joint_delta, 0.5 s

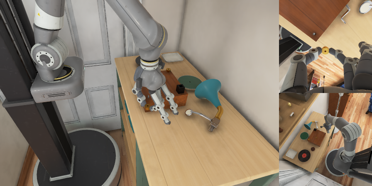R joints 11 14 -26 119 -6 55 -6, 428 -253 89, 1 -1 -100, 63 -77 1, 20, tips 0 -23 176, 30 108 169, 0 20 178, -30 109 170. Torso joints 697. Base. Camera 282 -742 550, 17 77 -62, 98 -21 1

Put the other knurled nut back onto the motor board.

R461436553492424575338486t500510497i500487507m500486495r500494503 B500500500
